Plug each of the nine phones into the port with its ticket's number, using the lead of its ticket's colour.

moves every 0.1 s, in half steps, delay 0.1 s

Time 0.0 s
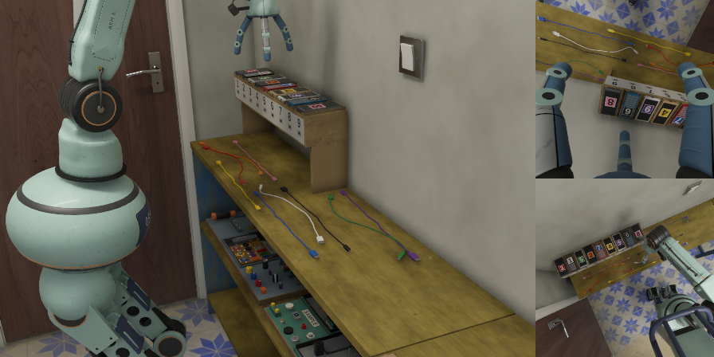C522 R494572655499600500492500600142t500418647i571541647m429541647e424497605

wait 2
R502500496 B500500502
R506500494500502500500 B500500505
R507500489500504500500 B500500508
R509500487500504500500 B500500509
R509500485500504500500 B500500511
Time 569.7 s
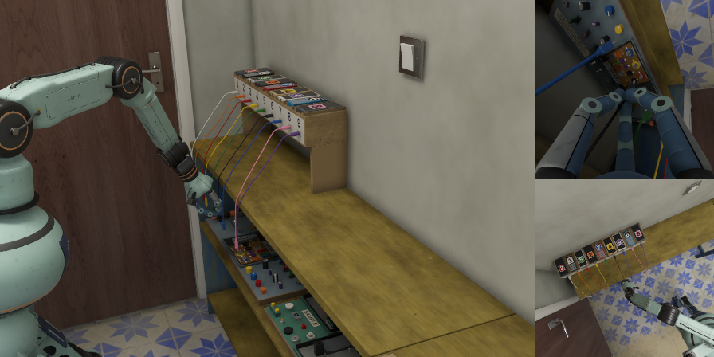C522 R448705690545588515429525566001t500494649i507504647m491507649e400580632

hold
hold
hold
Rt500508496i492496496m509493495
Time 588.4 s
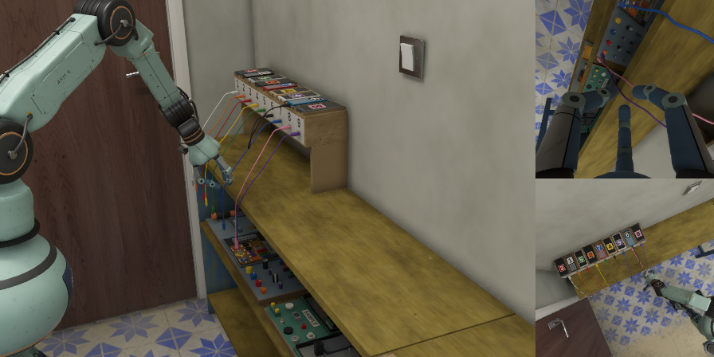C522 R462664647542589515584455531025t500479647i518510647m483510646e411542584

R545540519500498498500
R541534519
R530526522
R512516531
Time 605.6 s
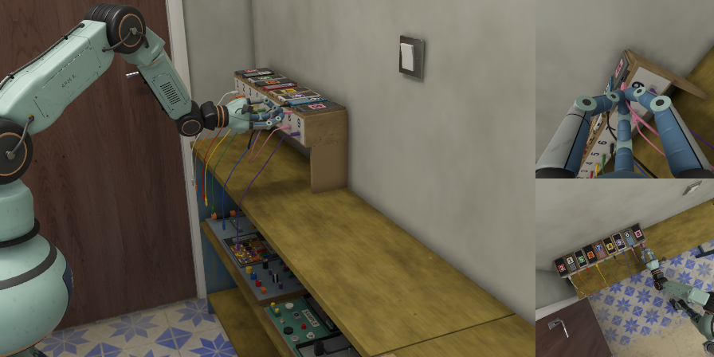C522 R501617653594510534488599503000t500492646i509503648m494502647e416543582

R510502501506500496500
R512502503506500496500
R510500503504500496500
R508502503
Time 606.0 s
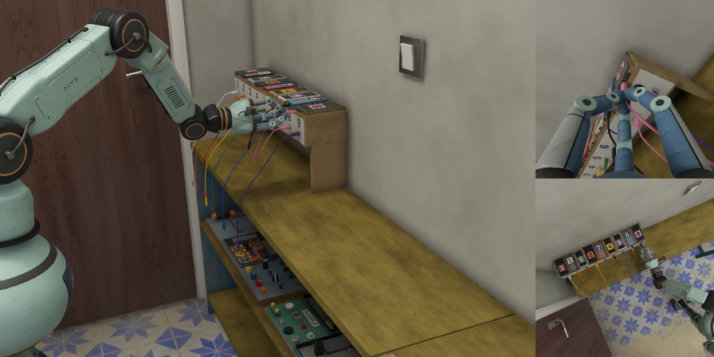C522 R503617654594506534492599507000t500492646i509503648m494502647e417546583

R506502504502500498500
R506502504
R504500504
R504500504
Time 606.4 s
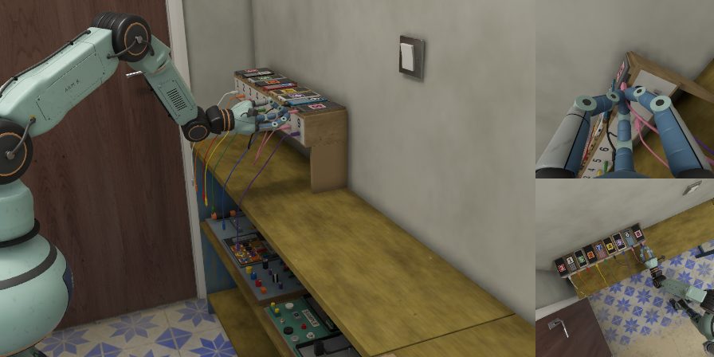C522 R505617655594504534493599508000t500492646i509503648m494502647e418548583

R504500504
R506500502
hold
hold
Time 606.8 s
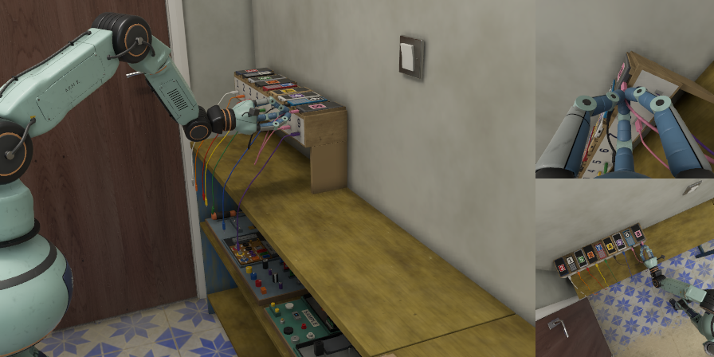C522 R505617655594504534493599508000t500492646i509503648m494502647e418548583

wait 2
R502500502
R504500502
R506502502
R508502503
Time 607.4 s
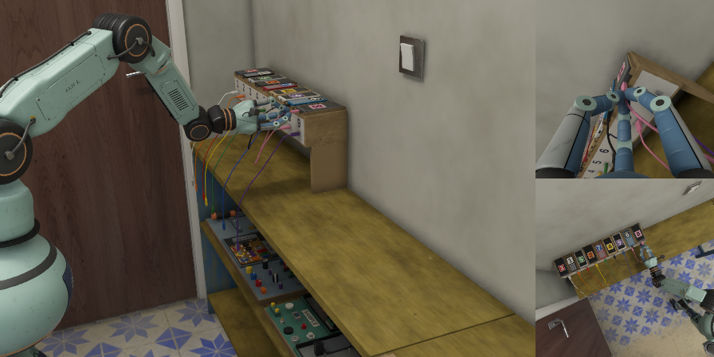C522 R506617655594504534493599508000t500492646i509503648m494502647e418549583

R508500503
R508500503
R510500503
R510502503m509496495
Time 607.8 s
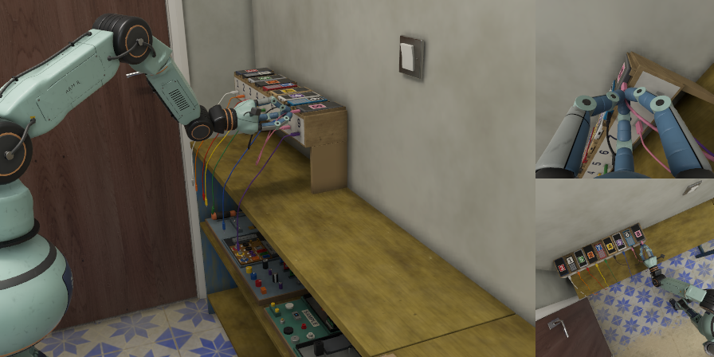C522 R507617655594504534493599508000t500492646i509503648m494502647e419549584

R510502503
hold
hold
R512500505
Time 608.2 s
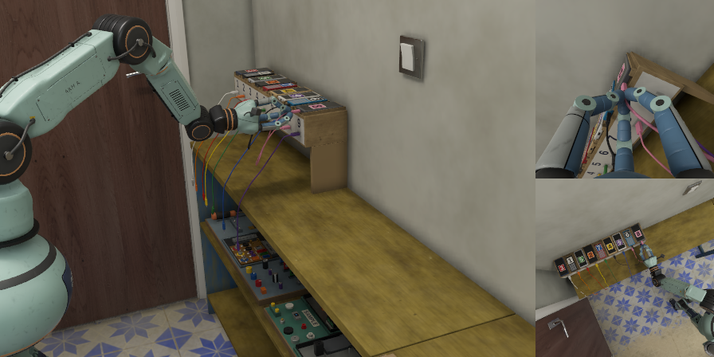C522 R507617655594504534493599508000t500492646i509503648m494502647e419549584

hold
R512502505
hold
hold
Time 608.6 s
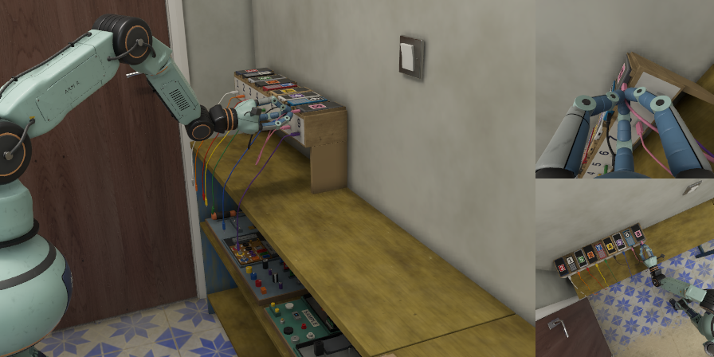C522 R507617655594504534493599508000t500492646i509503648m494502647e419549584

R506502504t500505498
R500502500t500501499i493498496m504499497
Rt500494500i502503498m495504499
R502500502t500489501i508507499m489507500
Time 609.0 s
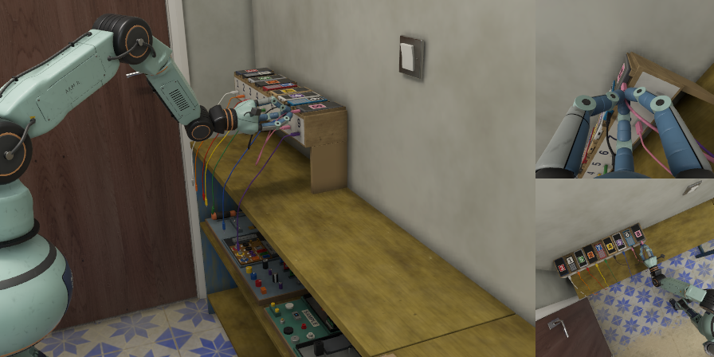C522 R507617655594504534493599508000t500492646i509503647m494502647e419549583

R498500500t500488501i509507499m488508500
R494496498m492505501
R488486495t500498500i503502500
R481476489
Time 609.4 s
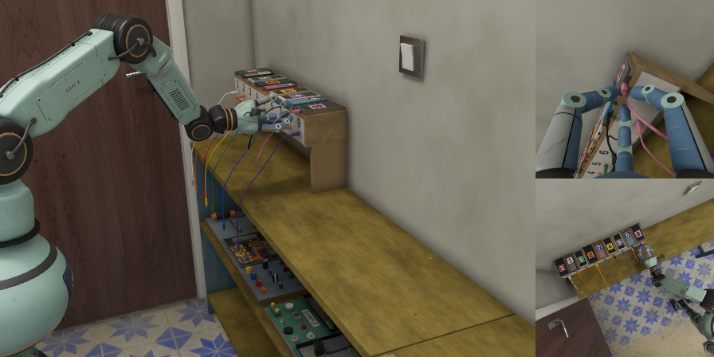C522 R506616655594504534493599508024t500480646i517510646m483510647e418547583

R469464484i500500501
R463460480
R475472488
R492492497
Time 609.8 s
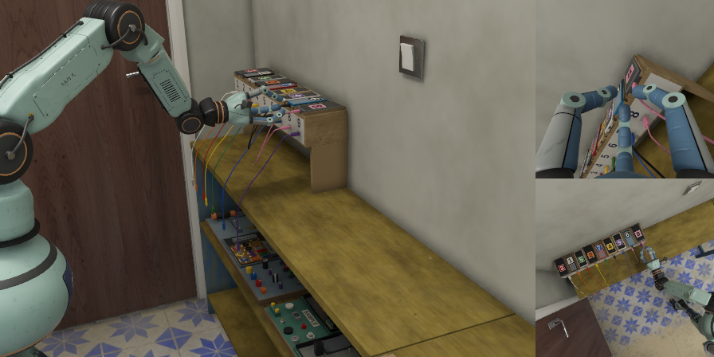C522 R499609652594504535493599508024t500480647i518510647m483510647e414539580

hold
hold
hold
B500503500
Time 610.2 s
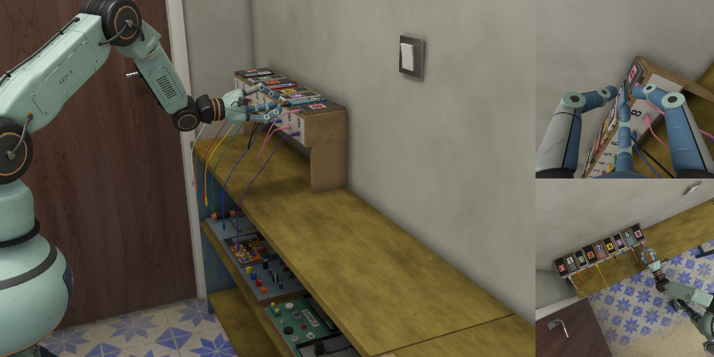C522 R499609652594504534493599508024t500480647i517510647m483510647e414538580

B501507500
B503511500
B504516500
B504520500
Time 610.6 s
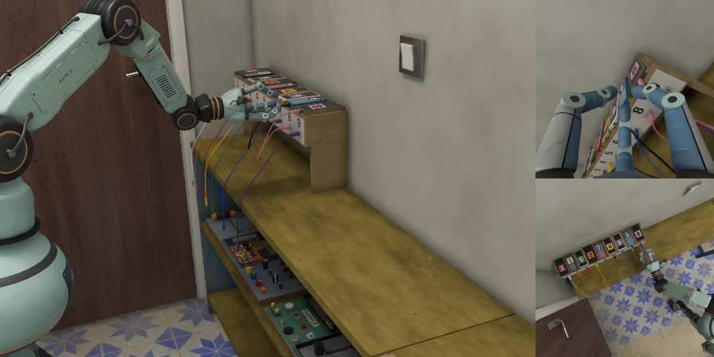C522 R498609656594504534493599508024t500480647i517510647m483510647e413539585

B505524499
B506528499
B506531499
B507533500
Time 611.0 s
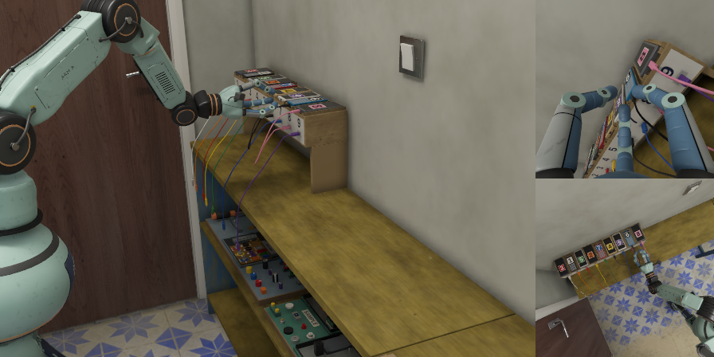C522 R496609667594504534493599508024t500480647i517510647m483510647e411538596

B508535500
B508536499
B508537499
B507537500
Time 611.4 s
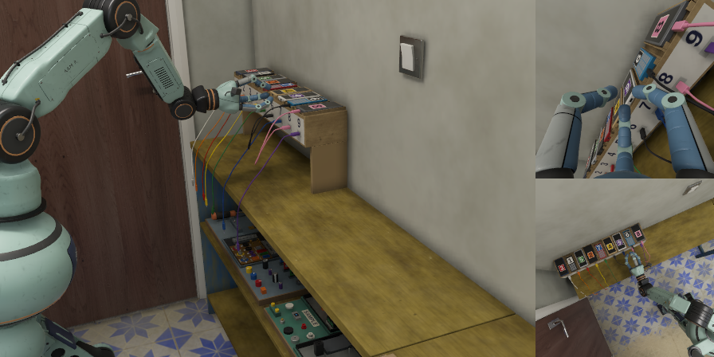C522 R492609683594504534493599508024t500480647i517510647m483510647e407539612

B507538500
B508536499
B508535499
B507533499
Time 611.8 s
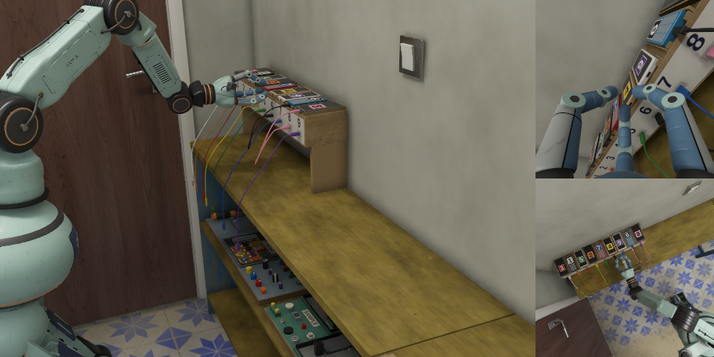C522 R489609699594504534493599508024t500480647i517510647m483510647e404539628

B506530500
B505526500
B505523500
B504519499
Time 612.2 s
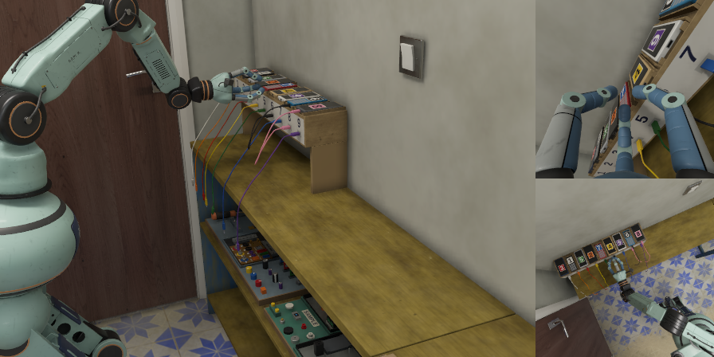C522 R486609710594504534493599508024t500480647i517510647m483510647e401539639

B503515499
B502510500
B501506500
hold
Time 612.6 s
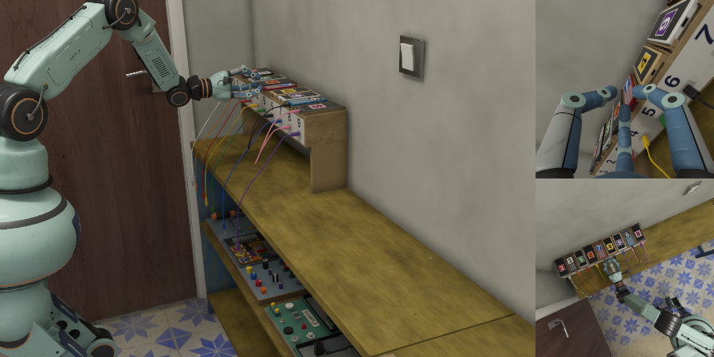C522 R485609715594504534493599508024t500480647i517510647m483510647e400539644

hold
hold
R490500497498500502500
R477500491496500504500
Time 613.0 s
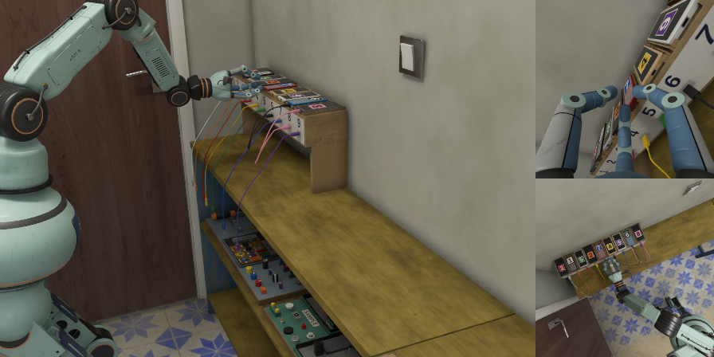C522 R485609714594505534492599507024t500480647i517510647m483510647e400538644

R463500486493498509500
R449498479491498513500
R432498472487498517500
R418500467483498521500
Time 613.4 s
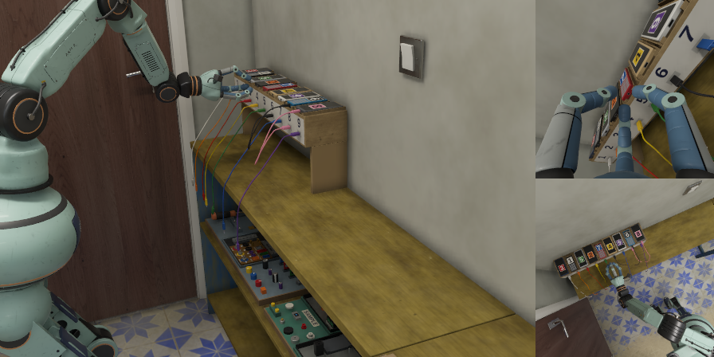C522 R474609710593516534483599500024t500480647i517510647m483510647e394529641

R419506461484500525500
R427510457486502527500
R439516454488504531500
R451522451490508533500
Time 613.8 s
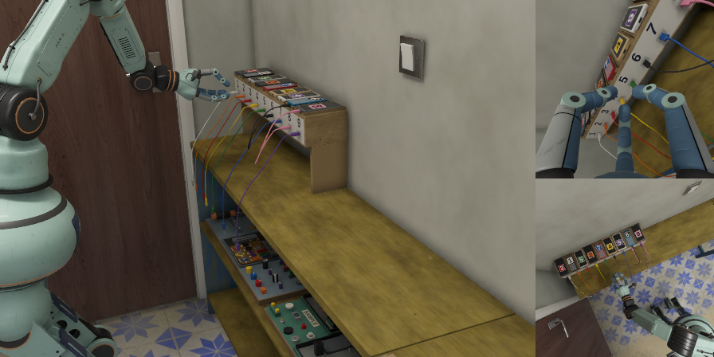C522 R458611701588536531465593490024t500480647i517510647m483510647e386517633

R461528449494510534500
R470532448494510536500
R474534446494510536500
R474532448494512534500
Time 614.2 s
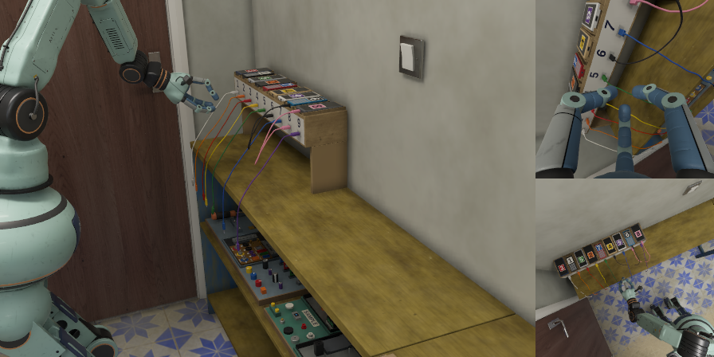C522 R450618690578559523442581490024t500480647i517510647m483510647e384511626

R474532446494512536500
R474532448496512536500
R474532448496512534500
R477532449494510532500
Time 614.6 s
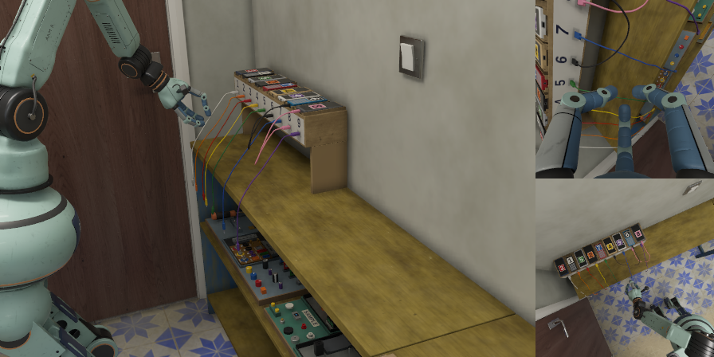C522 R444626678562577515422563494024t500480647i517510647m483510647e384507620

R481532453496510532500
R485532457498514530500
R491534458498516528500
R497538462498518528500
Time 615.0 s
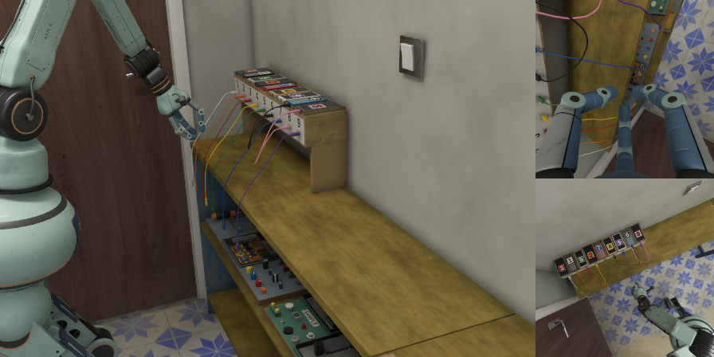C522 R440633668544589509410544501024t500480647i517510647m483510647e386507617

R504540464500522526500
R508540465502526524500
R510542465504528524500
R510544465506528524500
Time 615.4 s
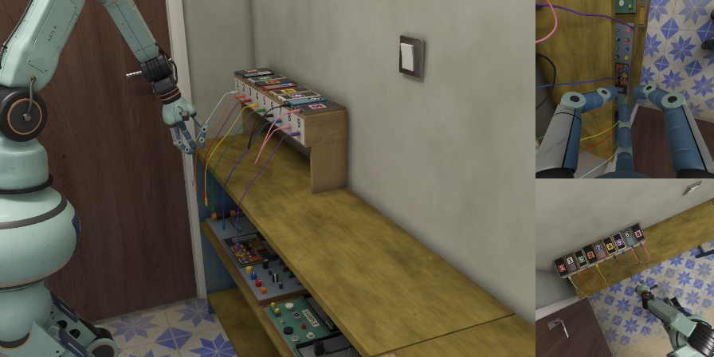C522 R440642660528596504405527519024t500480647i517510647m483510647e393510618

R512542467507528522500
R512542467509530519500
R510544465509528515500
R510542467511524511500
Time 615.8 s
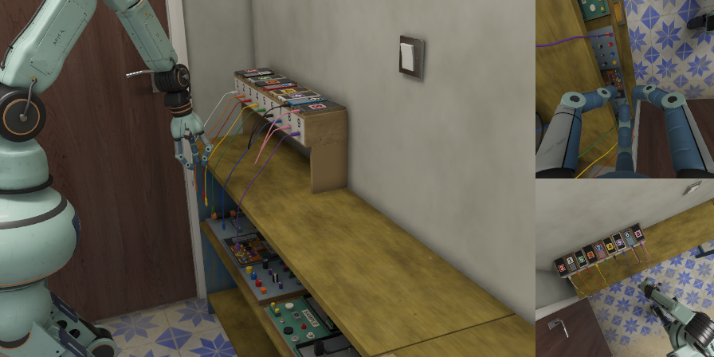C522 R442652653515599505409511540024t500480647i517510647m483510647e401515617

R508540467512522505500
R508540467514520499500
R506540470516514493500
R506538474515510487500
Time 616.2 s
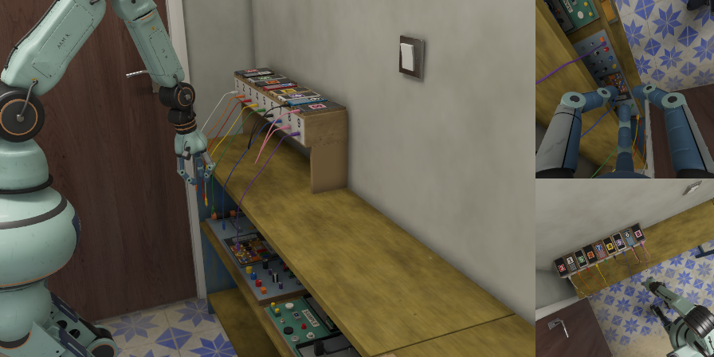C522 R444660647516598514416506553024t500480647i517510647m483510647e407519615

R509536477513510483500
R511534481509510479500
R515538489505510480500
R518542499503510482500
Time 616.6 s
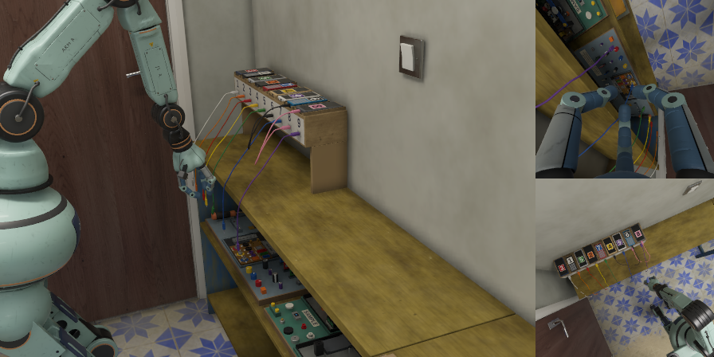C522 R447668643530593519421513560024t500480647i517510647m483510647e412524617

R518548503501510484500
R520552507501508486500
R521558509499506488500
R519558509499506492500
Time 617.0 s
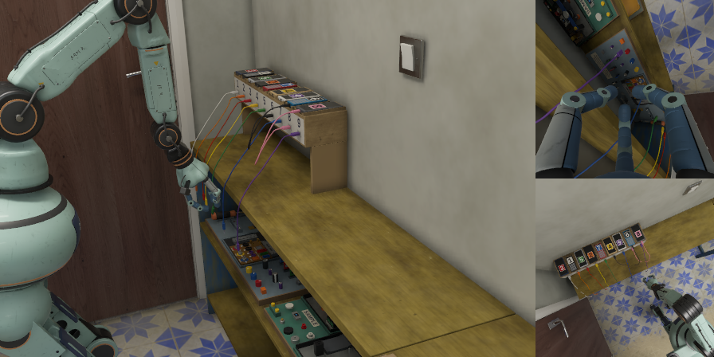C522 R452679644541590517427521565024t500480647i517510647m483510647e418536624

R514550507
R510542505
R506530502
R504520502
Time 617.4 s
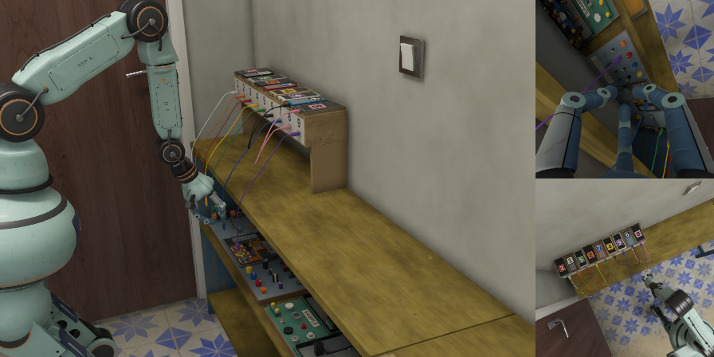C522 R454689645542589516428522566024t500480647i517510647m483510647e422546627

hold
hold
hold
hold
R504506498
